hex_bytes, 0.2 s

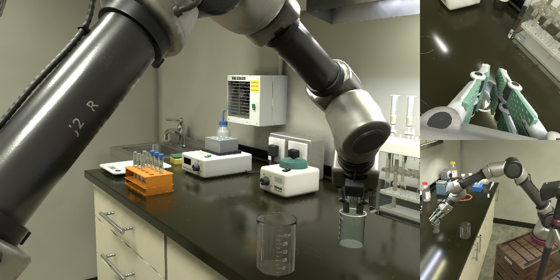R 296 257 849, 23 71 67, 94 0 -33, 13. Camera 353, 0 16 99, 100 0 0

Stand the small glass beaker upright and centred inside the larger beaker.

7F6804807800800800E14
